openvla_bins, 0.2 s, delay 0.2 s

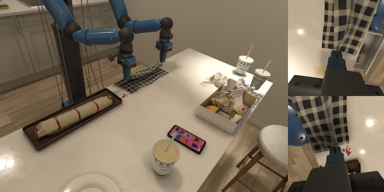R -93 -103 1009, -4 81 59, 72 43 -54, 3. L 119 -232 1200, -4 81 59, -73 -43 54, 3. Base. Camera 1560, 9 -77 -63

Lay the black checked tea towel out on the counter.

131 139 131 131 126 130 10 131 138 131 132 126 131 10 128 128 128
